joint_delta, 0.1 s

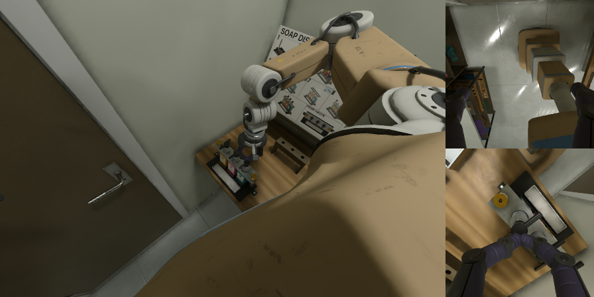R joints 89 57 -111 132 -74 -15 117, 255 -328 1060, 0 0 -100, 69 72 0, 0, tips 0 -5 145, 0 6 145. L joints 143 21 -121 96 -84 56 -119, 332 230 1363, -18 0 -98, 0 -100 0, 126, tips 0 75 146, 0 -74 147. Torso joints 726. Base. Head -40 55. Camera 71 -47 1584, 44 -37 -82, -64 -77 0

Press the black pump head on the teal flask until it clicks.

R499499500501500499502501t500504498i500491496 L500500501501500500501500 B500500500
